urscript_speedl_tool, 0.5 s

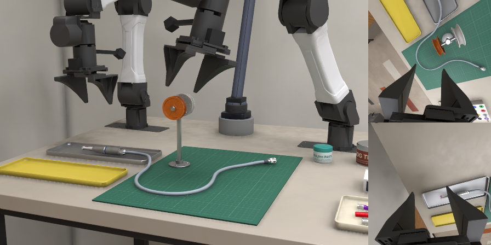R -227 191 1278, 2 100 -1, 89 -2 -45, 75. L -4 117 977, -25 96 -9, 87 26 42, 61. Camera 308, 0 20 98, 100 1 0

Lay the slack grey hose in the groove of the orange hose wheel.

speedl(in_tool([0.000, 0.000, 0.000, 0.00, 0.00, 0.00]), a=5) # right
rq_move(0) # right
speedl(in_tool([-0.159, -0.080, 0.158, -0.10, 0.02, -1.08]), a=5) # left
rq_move(95) # left
